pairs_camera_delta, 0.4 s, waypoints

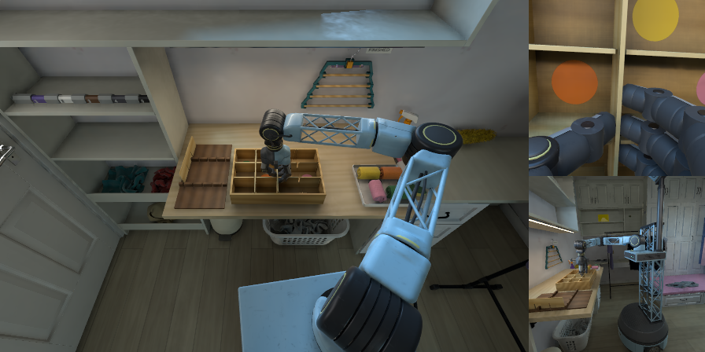R 54 -11 1027, 9 56 82, 100 -6 -7, 0, tips 0 -11 175, 30 10 178, 0 10 178, -30 9 178. Base. Camera 877, 0 -62 -78

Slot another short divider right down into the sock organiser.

position x=+1 y=+3 z=+5 thumb thumb_x=+0 thumb_y=-1 thumb_z=+0 index index_x=+0 index_y=-1 index_z=+0 middle middle_x=+0 middle_y=-1 middle_z=+0 ring ring_x=+0 ring_y=-1 ring_z=+0 | base forward=+0 left=+0 turn_left=+0.0
